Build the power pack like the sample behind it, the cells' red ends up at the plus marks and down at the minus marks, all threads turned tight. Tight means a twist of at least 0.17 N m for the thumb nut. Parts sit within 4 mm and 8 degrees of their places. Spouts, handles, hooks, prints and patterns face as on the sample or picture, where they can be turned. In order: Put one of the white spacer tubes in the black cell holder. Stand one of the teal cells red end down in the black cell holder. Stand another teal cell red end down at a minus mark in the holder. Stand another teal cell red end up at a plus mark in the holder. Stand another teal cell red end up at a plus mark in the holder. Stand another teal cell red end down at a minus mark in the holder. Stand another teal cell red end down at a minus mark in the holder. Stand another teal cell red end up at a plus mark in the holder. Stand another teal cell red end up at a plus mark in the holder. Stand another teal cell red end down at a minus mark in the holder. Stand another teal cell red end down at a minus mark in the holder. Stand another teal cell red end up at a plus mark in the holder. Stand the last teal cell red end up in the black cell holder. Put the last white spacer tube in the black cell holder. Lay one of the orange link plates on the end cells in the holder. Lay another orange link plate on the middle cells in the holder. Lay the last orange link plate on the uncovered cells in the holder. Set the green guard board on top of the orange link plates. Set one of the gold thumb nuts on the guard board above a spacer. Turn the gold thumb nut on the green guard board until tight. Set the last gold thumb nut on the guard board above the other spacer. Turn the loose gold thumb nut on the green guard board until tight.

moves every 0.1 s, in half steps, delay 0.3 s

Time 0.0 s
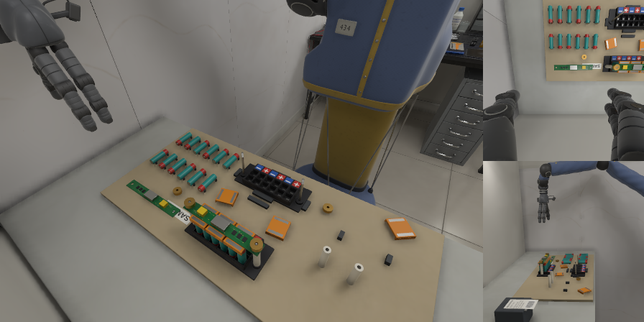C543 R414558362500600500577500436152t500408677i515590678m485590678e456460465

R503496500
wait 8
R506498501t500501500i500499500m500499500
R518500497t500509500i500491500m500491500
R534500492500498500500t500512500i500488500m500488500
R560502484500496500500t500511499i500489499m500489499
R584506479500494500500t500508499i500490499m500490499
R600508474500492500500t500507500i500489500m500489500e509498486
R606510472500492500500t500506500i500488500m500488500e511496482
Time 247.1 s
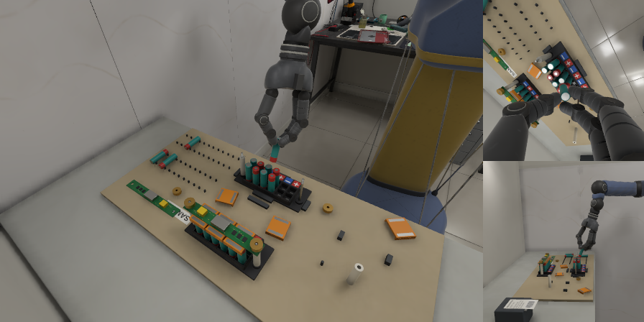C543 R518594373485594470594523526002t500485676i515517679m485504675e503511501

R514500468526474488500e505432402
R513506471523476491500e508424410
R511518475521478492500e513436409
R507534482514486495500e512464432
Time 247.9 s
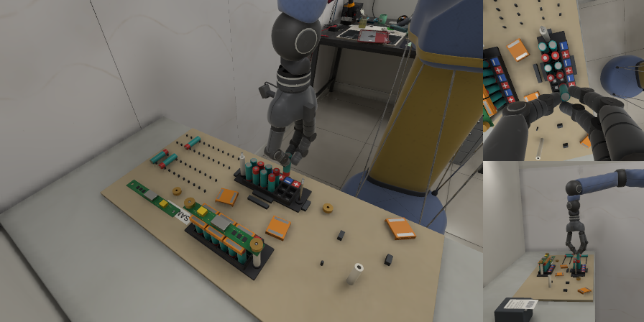C543 R522599361505600503579494561002t500485676i515517679m485504675e504491462

hold
R504498499
hold
hold
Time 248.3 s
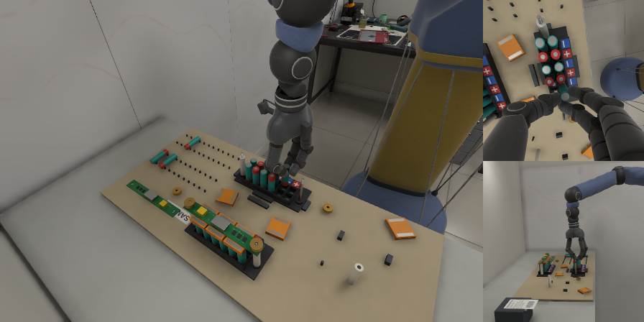C543 R522607361505600504578493562002t500485676i515517679m485504675e505488458

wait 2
R501496502
R498498504503500500500e501498492
R496500505e505486484
R500504503503500500500e503490488
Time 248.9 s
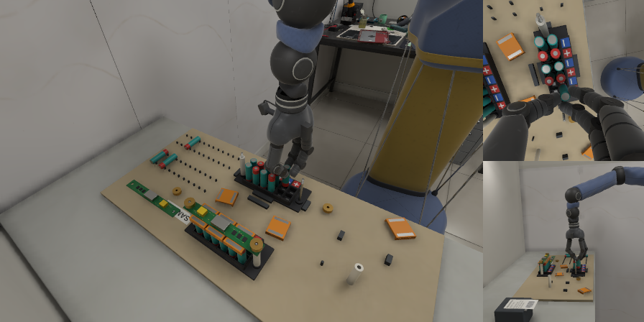C543 R522607361505600504578494562002t500485676i515517679m485504675e505488459

R501506502e503496488
R501508502e501498494
R502506499
R503508500
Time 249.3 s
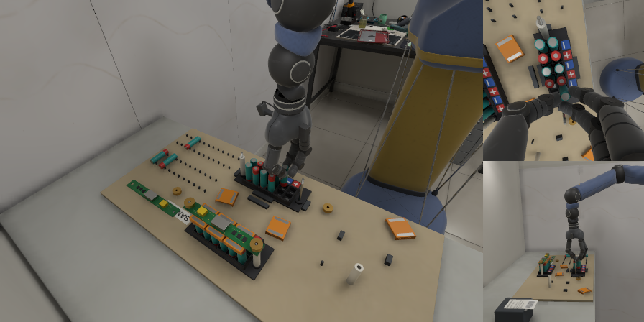C543 R521608361505600506578493562002t500485676i515517679m485504675e506486457

R503508500t500507498i500486495
R503508500
R503506500
R502506503
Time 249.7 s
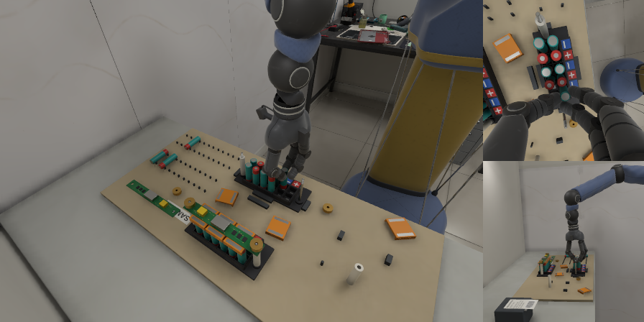C543 R521611361505600506578492562002t500485676i515517679m485504675e506486456

hold
hold
hold
hold
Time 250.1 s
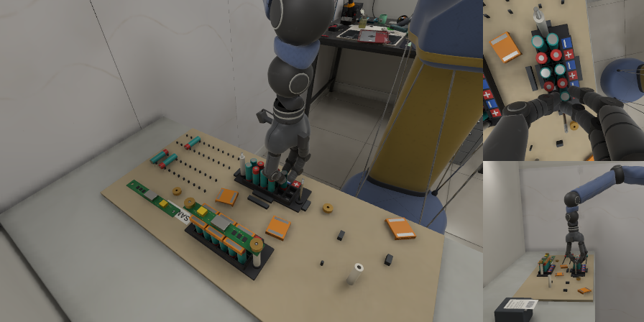C543 R521613361505600506578493562002t500485677i515517679m485504675e506487456

hold
R503498500t500505498i500491496
Rt500501499i500498499
R503496500t500499500i500501500m500501500
Rt500497500i500502500m500503500
Rt500497500i500503500m500504500
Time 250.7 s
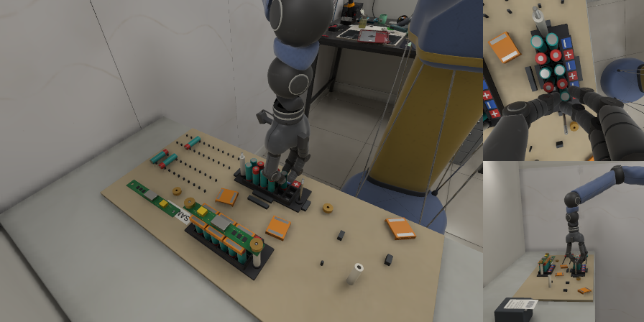C543 R521613361505600506578493562003t500485677i515517679m485504675e506487456

Rt500495500i500504500m500508501
Rt500497500i500502499m500510502
Ri500499499m500510502
R503496500m500507502
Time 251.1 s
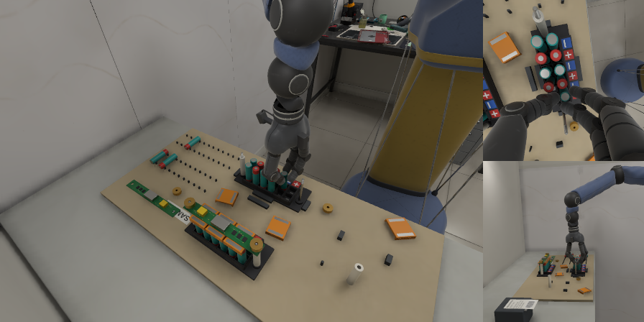C543 R521613361505600506578493562009t500482677i515520679m485506675e506487456

R503490500
R503480500i500499500m500502501
R503472500
R504470502i500499500m500501500
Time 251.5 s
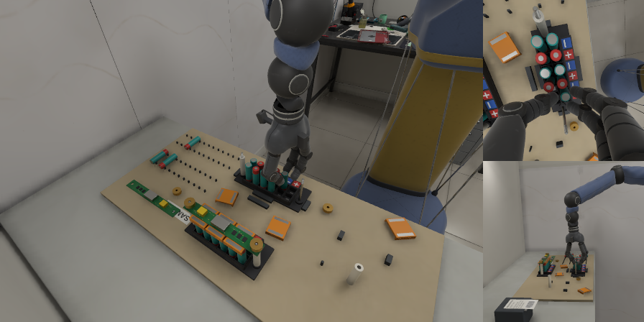C543 R521613361505600506578492562017t500479677i515520678m485517678e506487456

R503474500
R503480500
hold
hold
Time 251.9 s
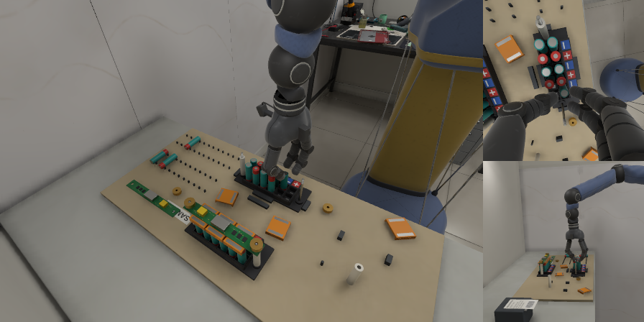C543 R521608361505600506578493562017t500479677i515520678m485518678e506485457

hold
hold
hold
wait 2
R503484500t500495500i500506500m500506500
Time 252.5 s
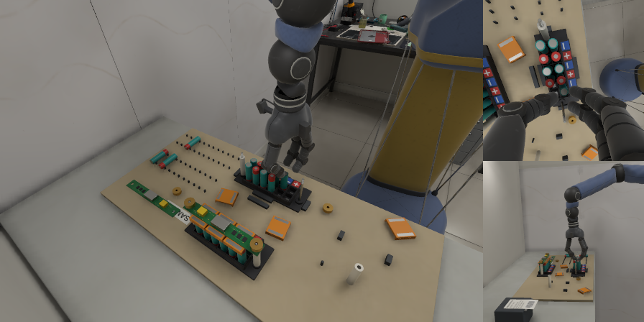C543 R521607361505600506578493562017t500479677i515519678m485519678e506484457

R500472503t500486500i500514500m500515500
R488460507t500479500i500521500m500522500e501482512
R472456513t500477500i500523500m500524500
R449468522498498501500
R425488533
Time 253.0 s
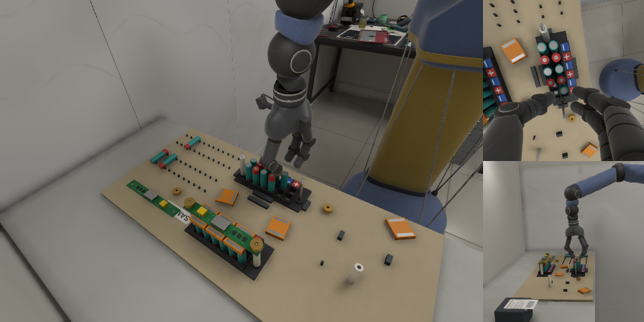C543 R521603362505600506578493562035t500470677i515528678m485528678e506483458

R408502537498498501500
R402508539498498501500e495508534
R403508541500496503500i500501500
R403506541498496504500
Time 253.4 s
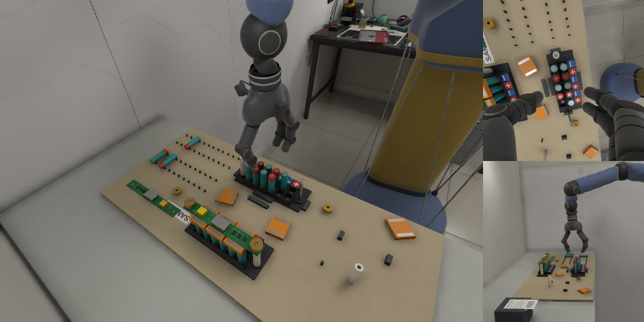C543 R507598367505600505578493563073t500451677i515547678m485547678e505481465

R405512539
R405518539498498504500e497514512
R407524538e498514507
R408530537498498504500e497518500
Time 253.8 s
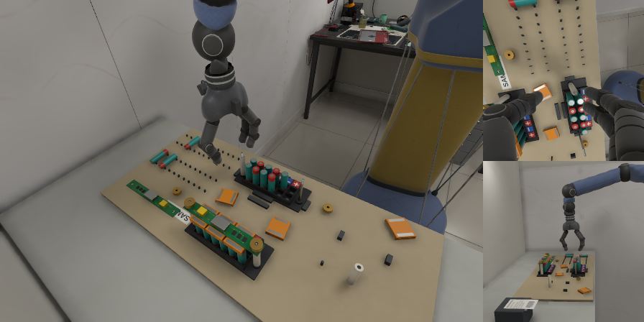C543 R485601376504600504576494565074t500451677i515547678m485548678e504483473

R408532537498496504500
R408532537
R408532537497498502500
R411532538498498504500
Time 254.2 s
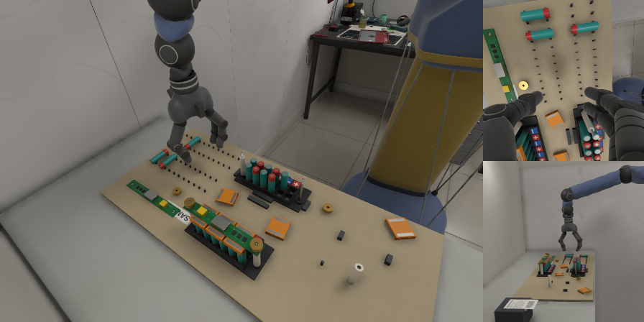C543 R464608384503600503575496566074t500451677i515547678m485548678e503486476

R420530533498498504500
R436528524
R460522517500498503500
R481514509e499526486
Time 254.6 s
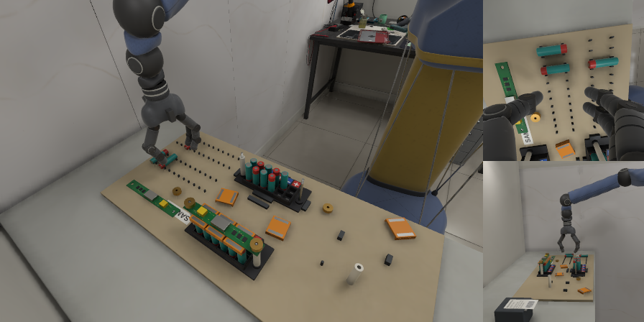C543 R444616392503600502574497568074t500451677i515548678m485548678e503491475

R495504504e498524494
Re500514493
hold
hold
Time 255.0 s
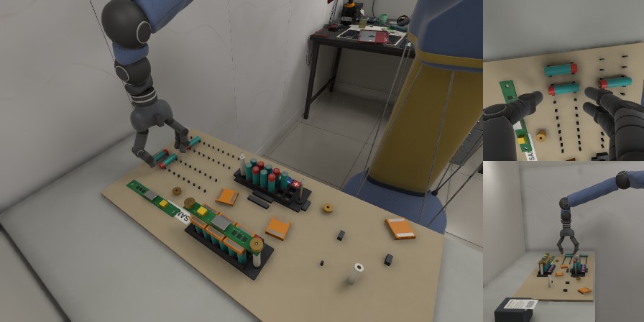C543 R436621396502600502573497568074t500451677i515548678m485548678e503495472

hold
hold
hold
R504502502
R506510501
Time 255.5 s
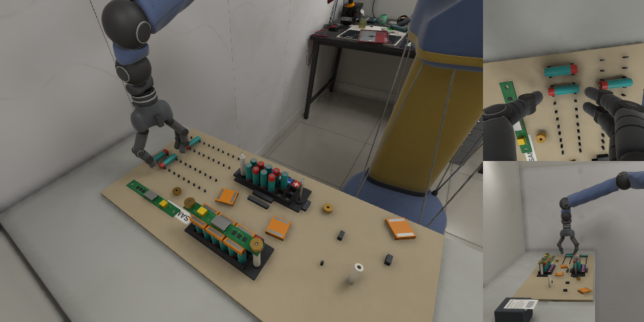C543 R436621396501600502573498568074t500451677i515548678m485548678e502496472

R506520501500498500500
R504522502
R504516502
R504508502498500501500
R504502502
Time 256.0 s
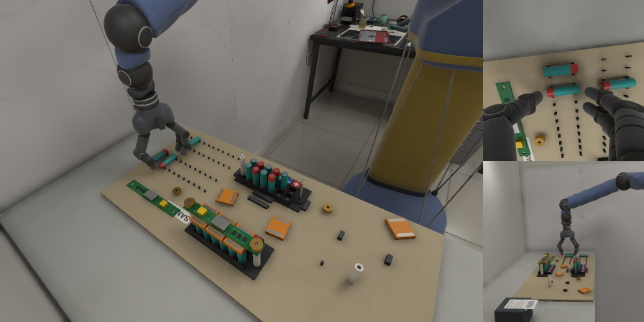C543 R436623396502600502573498569074t500451677i515548678m485548678e502498471

hold
hold
Rt500504500i500496500m500496500
Rt500512500i500488500m500488500
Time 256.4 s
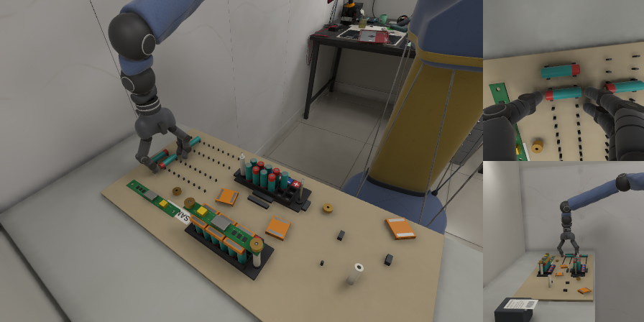C543 R436626396501600501572498569074t500451677i515548678m485548678e502499472

Rt500504500i500498500m500498500
Rt500505499i500498499m500498499
Rt500508498i500495498m500495499
Rt500512498i500491499m500491499
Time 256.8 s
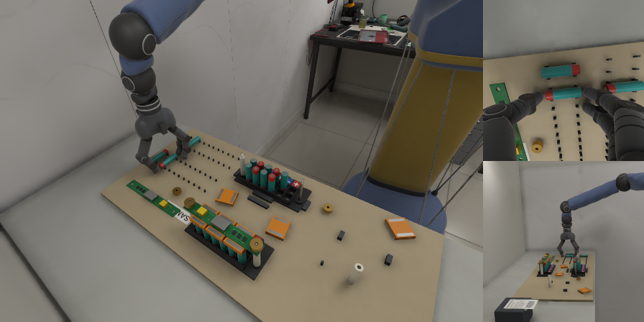C543 R436626396501600501572499569063t500455677i515541679m485541678e502499472

R503496500i500492499
Rt500510499i500490499
Ri500489499m500494500
R503490500
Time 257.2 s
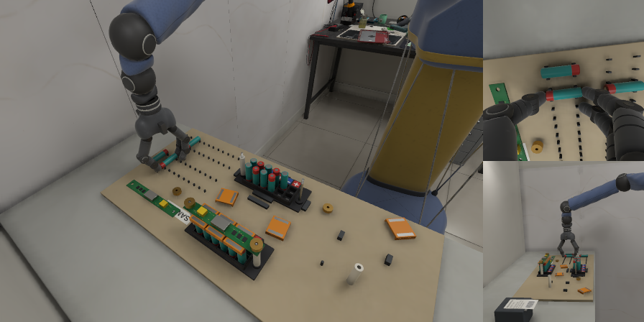C543 R436627396501600501572499569059t500459676i515541678m485539677e502499472

R506484501i500488498
R518476501
R537474503500498500500t500509499i500486498m500496499
R562478507
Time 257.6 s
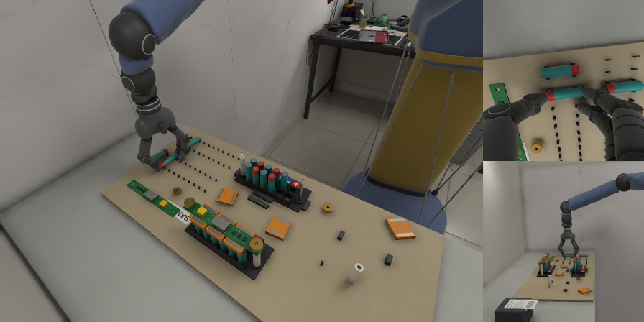C543 R436626396501600501572498569056t500461676i515542678m485537678e502499472

R584486510502498499500e499494543
R601492510502496499500e500494544
R607496508500496500500e501500542
R609498510500496497500
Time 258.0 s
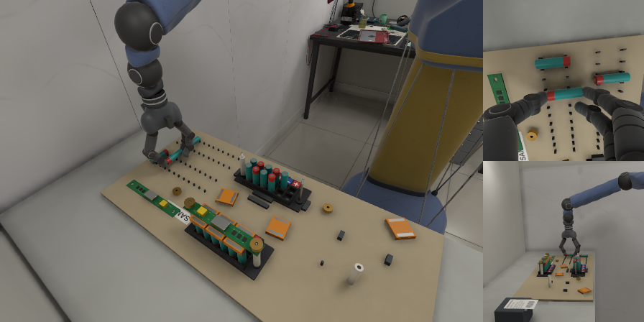C543 R443622396501600501572499570053t500461677i515542678m485531677e502497479

R610498512500496497500
R610500512500496497500
R607498511500496497500
R606500510500494497500e502502516
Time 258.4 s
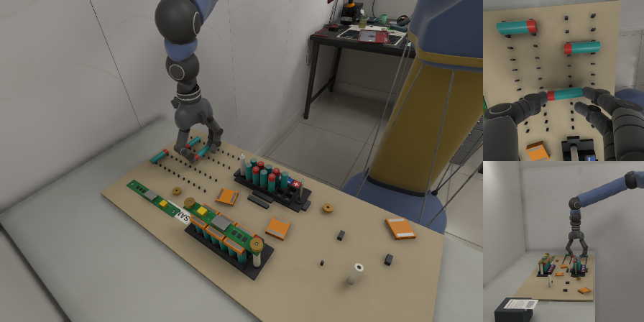C543 R469622398501600501569499572053t500461677i515542678m485531677e503496493

R601500510
R580504508500498497500
R556508506500498497500
R531514502
